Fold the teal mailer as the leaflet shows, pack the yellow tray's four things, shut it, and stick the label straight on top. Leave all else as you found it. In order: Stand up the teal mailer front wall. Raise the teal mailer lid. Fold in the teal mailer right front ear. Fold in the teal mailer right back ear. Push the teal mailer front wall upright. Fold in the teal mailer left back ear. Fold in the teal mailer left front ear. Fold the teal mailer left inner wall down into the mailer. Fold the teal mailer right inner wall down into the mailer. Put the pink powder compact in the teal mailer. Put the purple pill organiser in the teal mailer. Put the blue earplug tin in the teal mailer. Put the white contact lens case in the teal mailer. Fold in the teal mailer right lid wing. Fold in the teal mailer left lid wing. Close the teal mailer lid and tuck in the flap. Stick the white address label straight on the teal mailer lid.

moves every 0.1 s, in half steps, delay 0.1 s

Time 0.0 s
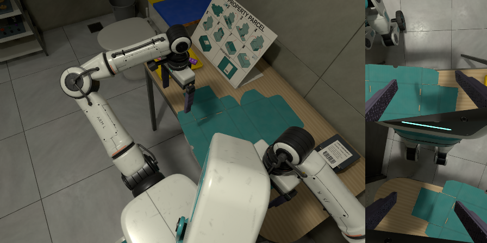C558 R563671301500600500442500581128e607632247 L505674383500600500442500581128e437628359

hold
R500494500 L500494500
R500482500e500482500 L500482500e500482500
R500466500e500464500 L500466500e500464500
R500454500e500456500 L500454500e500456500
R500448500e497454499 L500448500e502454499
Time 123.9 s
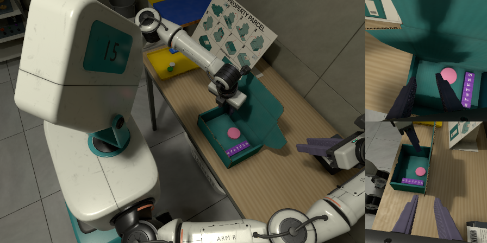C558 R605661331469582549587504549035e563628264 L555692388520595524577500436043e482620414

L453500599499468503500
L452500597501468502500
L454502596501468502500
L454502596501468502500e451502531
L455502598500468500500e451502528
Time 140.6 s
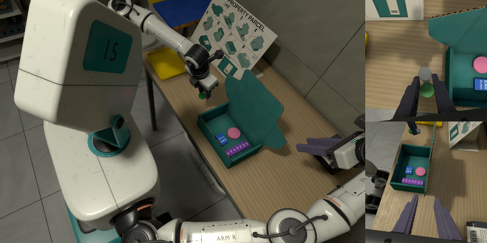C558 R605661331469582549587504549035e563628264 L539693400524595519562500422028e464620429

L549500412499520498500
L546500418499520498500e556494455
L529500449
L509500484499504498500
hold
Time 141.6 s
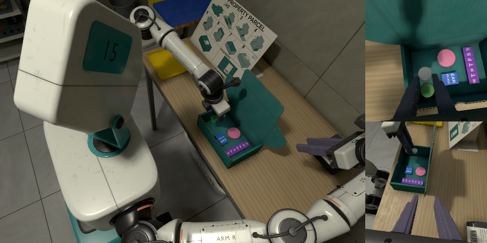C558 R605661331469582549587504549035e563628264 L549706381527595515549500413028e478626421

L497570499
L498548501e511516495
L500524500e505506497
hold
L500500500
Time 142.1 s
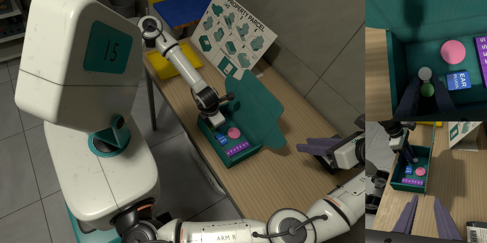C558 R605661331469582549587504549035e563628264 L549720381527595515549500413028e481631421

hold
L500500500500500500515
L500500500500500500514
hold
hold
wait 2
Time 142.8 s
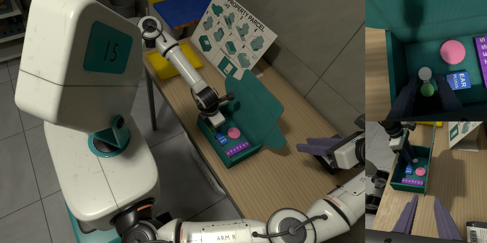C558 R605661331469582549587504549035e563628264 L549720381527595515549500413042e481631421

L500492500
L500456500
L500418500
L500400500
L499402503501502502500
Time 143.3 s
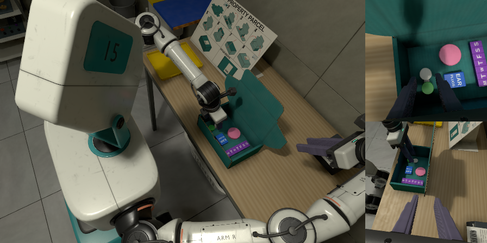C558 R605661331469582549587504549035e563628264 L549711381527595515549500413042e479627421

L498414511501512502500
L493428519499522503500
L492446527499530503500e465486519
L493462529501534504500
L493468529501534504500
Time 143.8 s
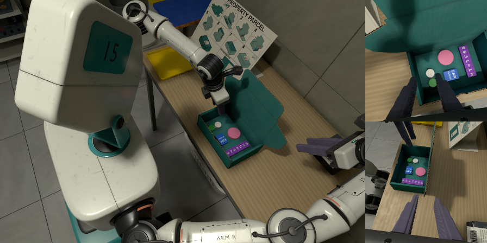C558 R605661331469582549587504549035e563628264 L548688385528595511535500406042e470619424

L491470530501536504500
L491472530499536503500
L491472530501534504500
L491470530501534504500
L491470530501536504500
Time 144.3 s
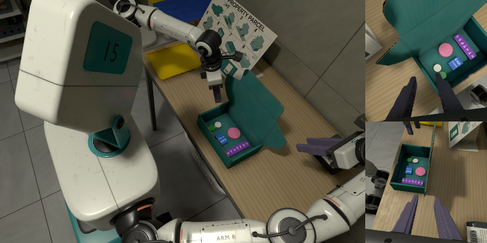C558 R605661331469582549587504549035e563628264 L545680393526596502501501400042e463621430

L491470530499536503500
L493472529499534503500
L497474528501534504500
L501476526501534504500
L507478524502534503500
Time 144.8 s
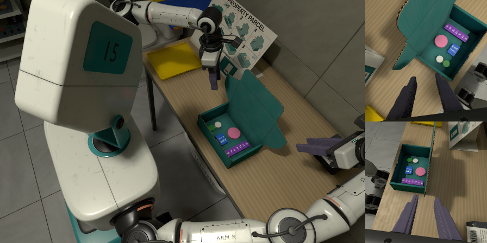C558 R605661331469582549587503549035e563628264 L543672401522597493468500405042e460623432

L510480522502536503500
L514482522501536504500
L519484521499534503500
L522484522501534502500
L523484520502536503500
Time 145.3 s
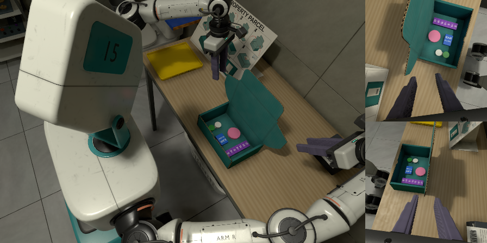C558 R605661331469582549587504549035e563628264 L547666408515598486438499422042e466623429

L525486519502536503500
L527488518501534502500
L537496516501530502500
L548504511501524502500
L535506505501514502500
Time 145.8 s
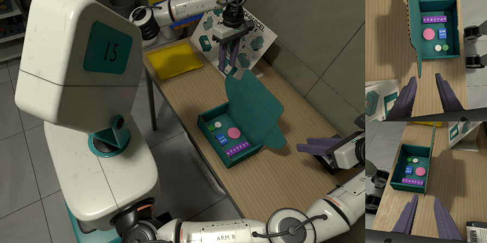C558 R605661331470582549587503549035e563628264 L554663413507598483416497446042e479623419

hold
hold
hold
R487532516 L502510499502500499493
R476562533 L502524496
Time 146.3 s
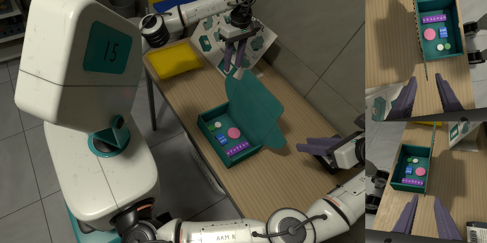C558 R605662332470582549587503549035e563629262 L558664414505598483413496451042e485623413

R476564536e503522469 L502540492
R478556532 L502550492
R481550529 L503556491
R485546527 L503552491
R491526516 L501532494
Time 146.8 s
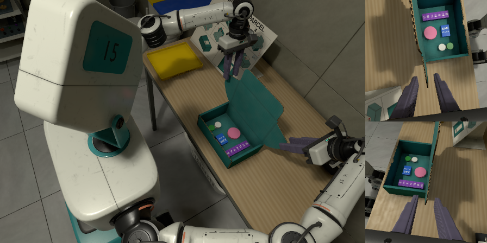C558 R599677340469582548587504549035e564634258 L559675412506598483413497451035e483628418

L500510500
hold
R500500500
R500500500500500500465 L502500499500500500465
R500500500
hold
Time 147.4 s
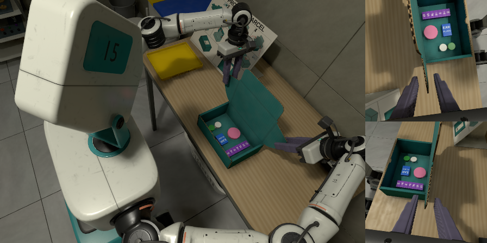C558 R598681342469582549587504549035e565636257 L559679411506598483413497451035e483630419

hold
hold
hold
hold
hold
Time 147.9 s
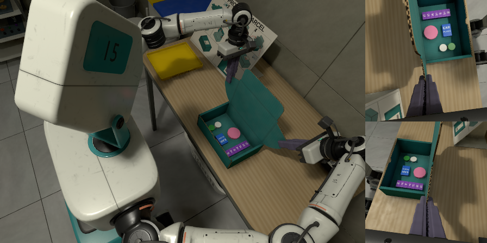C558 R598681342470582549587503549002e565636257 L559679411506598483413497451002e483630419

R493500497501516497500 L493500497502484499500e478490514
R487500494502532496500 L488500493502468496500
R481500493502536496500 L489500491502464496500
R483500497501536497500 L493500493501464497500
R486500500502536499500 L493500493500464500500
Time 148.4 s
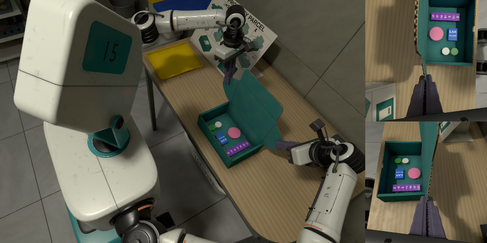C558 R595681341484582555596500528002e563635245 L557679409511598487426500433002e477628423

R486500500500536500500 L493500490500462500500
R487500502500536500500 L495500489500462500500
R487500502500536500500e486480476 L498500489500464500500
R486500504500536500500e486476483 L498500489498464501500
R486500504498534501500e489476491 L498500489498464501500
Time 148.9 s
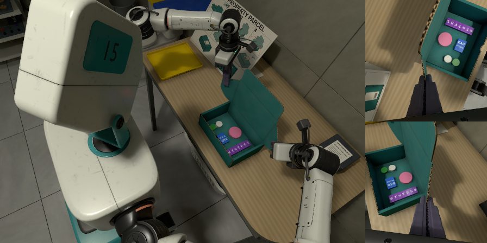C558 R591681341505582557600500493002e558631234 L556679407516598492453500412002e473626426

R487500506498534501500 L499500488500464500500
R487500506500536500500 L499500488500462500500
R486500507500536500500 L498500487500462500500
R488500511498536501500 L501500487498464501500
R489500512498536501500 L504500488498464501500
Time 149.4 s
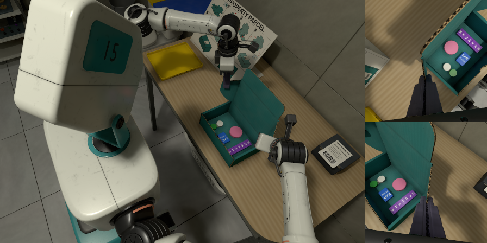C558 R587681343524582553591500459002e556624233 L555679404518598498487500401002e472624425

R489500512500536500500 L504500488500464500500
R489502512500536500500e496464537 L504500488500464500500
R489502512500536500500 L504500488500464500500
R487502513502536499500 L506500487501464497500
R489504512502536496500 L504502485501464494500
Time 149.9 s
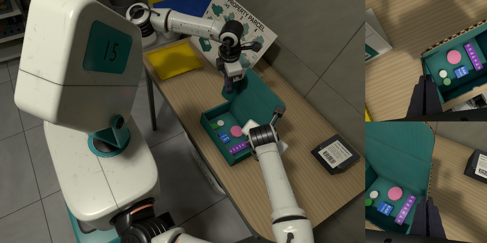C558 R584681346541581541571500430002e555615242 L557679400517598504522500403002e474621422

R489504512506534494500 L503504486503464493500
R487506513507534493500 L503504486503466491500
R486510512508532490500 L500506486503468486500
R487512509510528486500e491482554 L496510486505472482500e486480500
R485518503515522480500 L491514487510478476500e479480505
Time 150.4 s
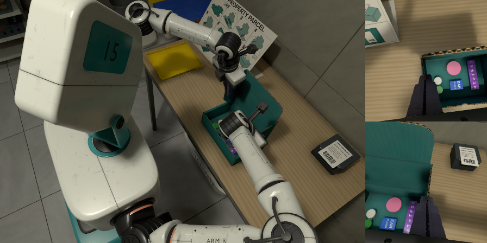C558 R581682349559575530545500411002e554609257 L557680396524596514552499415002e474618421

R484522498517516474500 L487518487513484472500e475484510
R482526495517508472500 L483520490515492468500
R483528492516502470500 L481524489516496470500
R483530490516502470500 L481526489516498470500
R486530490516502470500 L482526491516500470500
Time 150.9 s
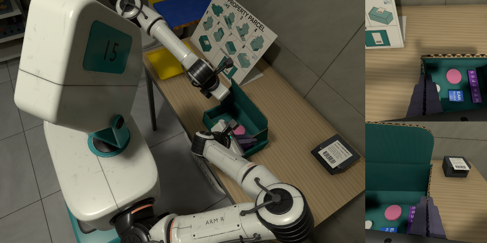C558 R576688348579550536538506408002e554610270 L553686393549582530560494420002e468614423

R488530493516502470500 L483528492517500472500
R491530494515502473500e504556577 L486528493515500473500
R495520496510502483500 L492516496508500483500
R499506498502502496500 L499504498
hold
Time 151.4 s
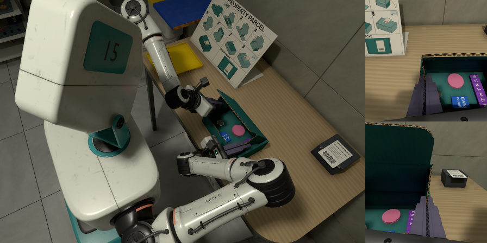C558 R573694347588526540539509409002e556623288 L550692391566564540557491419002e470616422

hold
L500500500500500500518
hold
hold
hold
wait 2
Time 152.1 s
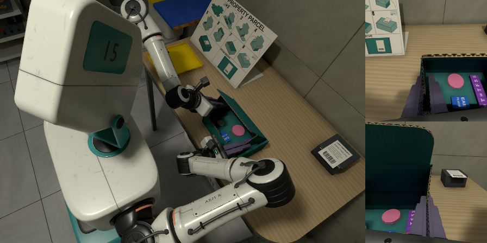C558 R573694347588526540539509408002e556623288 L550691391566564540558491419021e470616422

L495496496
L471470488
R500502500 L446442488498502504500e451460506
L444440513497510514500
L457452541496520522500
